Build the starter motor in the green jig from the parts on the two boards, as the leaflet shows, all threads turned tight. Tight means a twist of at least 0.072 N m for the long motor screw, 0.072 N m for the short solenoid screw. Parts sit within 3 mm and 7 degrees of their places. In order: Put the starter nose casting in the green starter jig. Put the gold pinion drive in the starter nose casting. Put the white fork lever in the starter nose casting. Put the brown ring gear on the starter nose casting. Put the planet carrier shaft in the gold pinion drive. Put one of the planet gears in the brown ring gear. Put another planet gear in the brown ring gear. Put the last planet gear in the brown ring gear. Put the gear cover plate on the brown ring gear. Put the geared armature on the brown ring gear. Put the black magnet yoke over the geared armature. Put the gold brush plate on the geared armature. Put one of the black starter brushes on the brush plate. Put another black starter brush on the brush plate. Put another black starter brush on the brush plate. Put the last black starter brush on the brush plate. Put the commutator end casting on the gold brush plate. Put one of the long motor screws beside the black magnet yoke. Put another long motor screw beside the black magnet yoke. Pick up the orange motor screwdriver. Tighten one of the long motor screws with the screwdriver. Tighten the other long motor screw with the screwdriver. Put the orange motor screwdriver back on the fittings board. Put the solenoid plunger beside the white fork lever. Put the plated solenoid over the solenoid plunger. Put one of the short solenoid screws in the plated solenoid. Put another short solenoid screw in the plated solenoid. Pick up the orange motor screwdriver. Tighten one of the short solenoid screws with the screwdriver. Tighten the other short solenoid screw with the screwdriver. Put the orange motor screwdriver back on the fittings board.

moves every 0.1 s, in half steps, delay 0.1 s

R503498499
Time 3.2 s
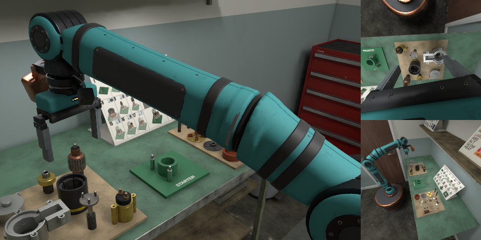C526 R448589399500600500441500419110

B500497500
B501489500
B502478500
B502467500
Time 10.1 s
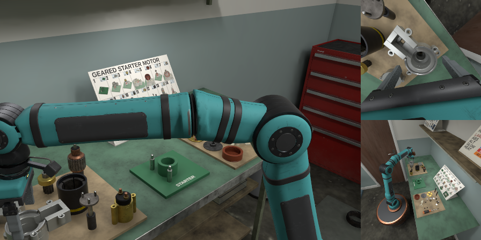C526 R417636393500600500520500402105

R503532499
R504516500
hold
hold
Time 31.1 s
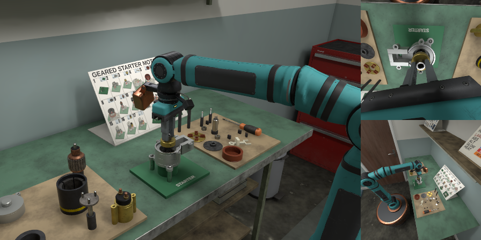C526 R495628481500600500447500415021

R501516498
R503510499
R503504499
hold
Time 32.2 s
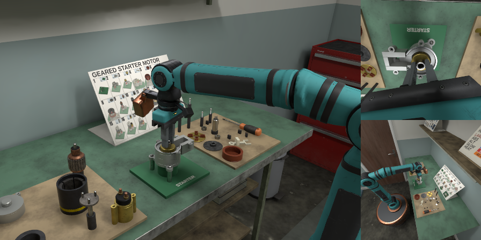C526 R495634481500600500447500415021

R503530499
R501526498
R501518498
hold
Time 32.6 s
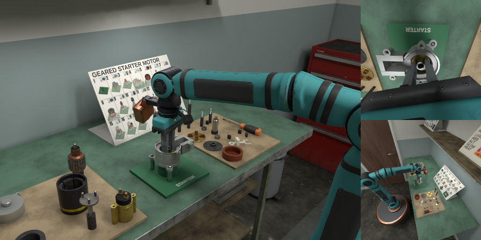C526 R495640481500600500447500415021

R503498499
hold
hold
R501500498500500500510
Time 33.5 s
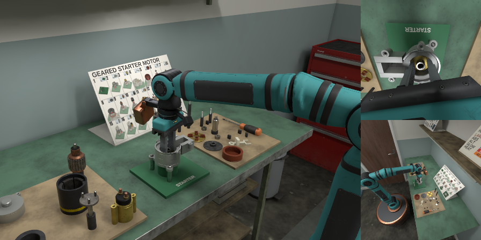C526 R496640481500600500447500415030

hold
R503500499
hold
hold
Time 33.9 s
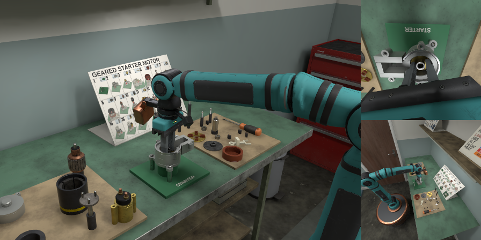C526 R496640481500600500447500415024

hold
R501484498
R502468501
R507442504
R516424509500496500500
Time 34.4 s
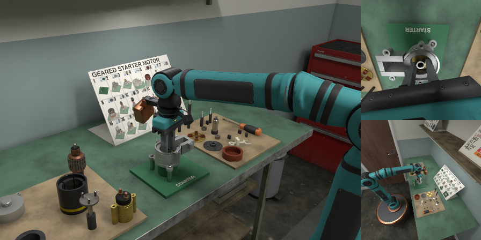C526 R495638481500600500447500415024

R531428522500482500500
R549448536501464498500
R564478549501440498500
R576500556500422500500
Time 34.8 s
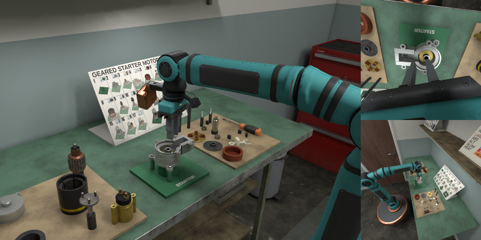C526 R500626485500600500456500410024

R588518565500412500500
R595530568500414500525
R597538572501420498500
R597540572501424498500
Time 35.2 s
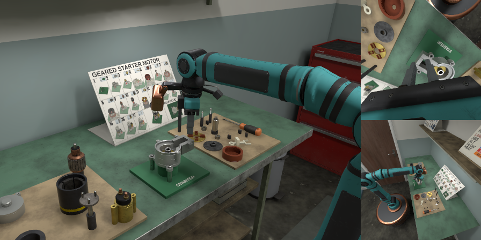C526 R516628497500600500508500400024

R595538571501426498500
R592536569501424498500
R590536568501418498500
R588536567501410498500
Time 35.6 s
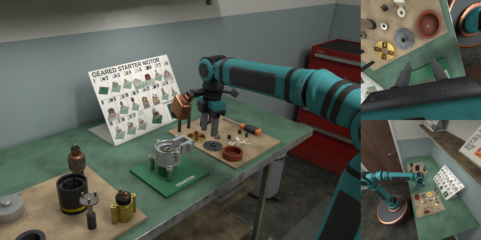C526 R533636510500600500554500416049

R588536567501406498500
R590536568501406498500
R587536566501412498500
R581532561501422498500
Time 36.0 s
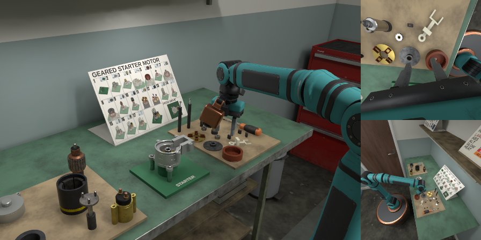C526 R550643523500600500592500461049

R563524547501442498500
R543516530501462498500
R522506514501480498500
R507502504
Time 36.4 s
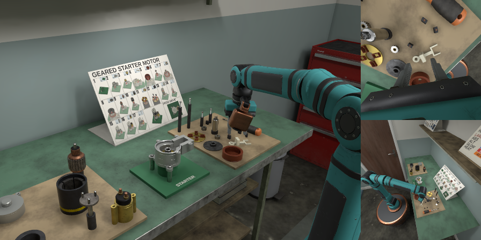C526 R562648533500600500600500501049

hold
hold
hold
hold
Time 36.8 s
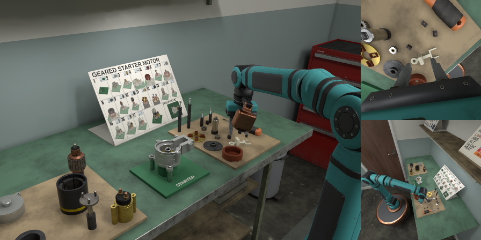C526 R563649533500600500600500505049

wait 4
R499506497500500500477
R500514496
R500528496
R500534496
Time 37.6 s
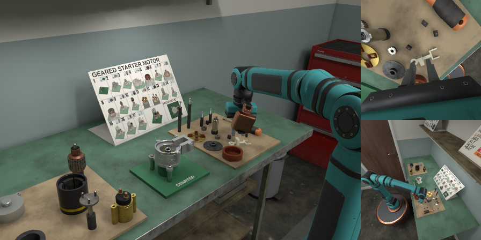C526 R563651533500600500600500505026

R500532496
R501522498
hold
R501502498
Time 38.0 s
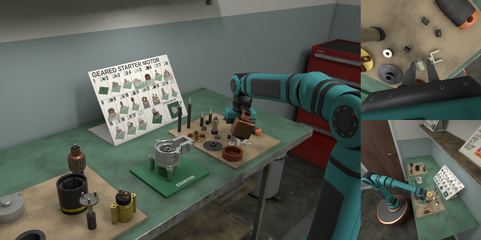C526 R563657533500600500600500505026

hold
R499496497502500501473
R499496497
hold
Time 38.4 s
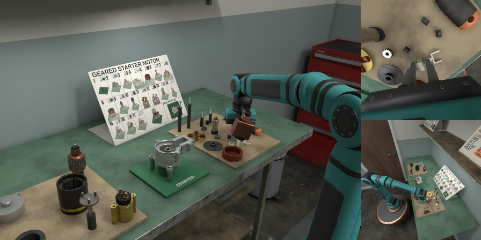C526 R563657533500600500600500505014

R501498498
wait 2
R501484498500506500500
R500468496500514500500
R491438491500536500500
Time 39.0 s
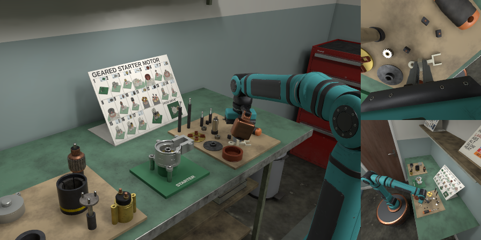C526 R563656533500600500600500504010

R480418482500558500500
R460410469500578500500
R441420454499588502500
R422436439499590502500
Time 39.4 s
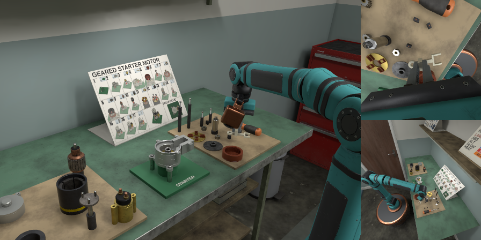C526 R559643531500600500596500471010

R409450429499588502500
R403460423500586500500
R401466422501584503500
R401468422501586503500
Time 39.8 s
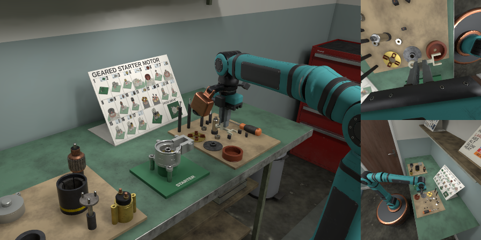C526 R543633519501600500564499423010

R401470422501590503500
R400470424499592502500
R404470426499594502500
R409474429499594502500
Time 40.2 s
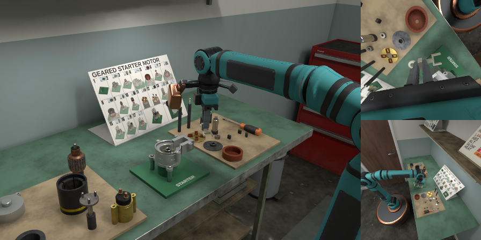C526 R525627505501600501511501401010

R415482435501592503500
R426496443501586503500
R443512455499578502500
R464522471499560502500
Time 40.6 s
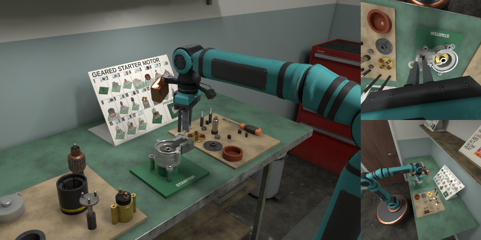C526 R509624493500600501453501412010

R481526485499540502500
R495518493500520500500
R499508497500508500500
hold
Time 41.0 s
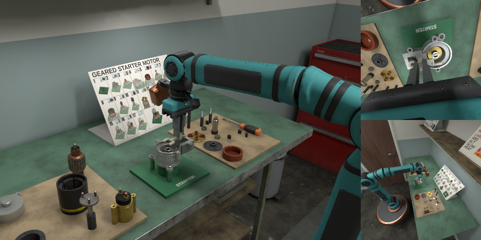C526 R504629489500600500429500430010

hold
hold
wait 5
R505502498
R506506497499500502500
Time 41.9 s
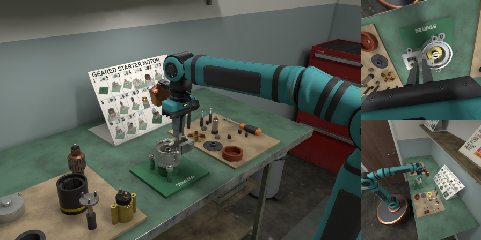C526 R504629489500600500428500430010

R506512497
R504516497
R503516499
R501512498
